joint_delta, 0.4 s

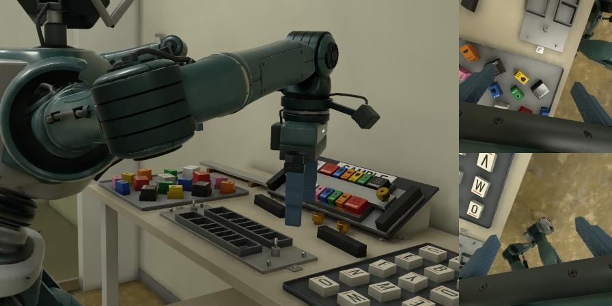R joints 127 75 -112 116 -75 99 72, 370 -345 212, 0 0 -100, -52 -86 0, 110. L joints 78 97 -60 117 -67 96 -41, 319 393 210, 5 -27 -96, -91 -40 6, 110. Torso joints 320. Base. Camera 79 -1062 435, 24 95 -19, 97 -24 3

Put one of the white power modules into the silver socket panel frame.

R501500501499501501500500 L489489518492397585455500 B500500500
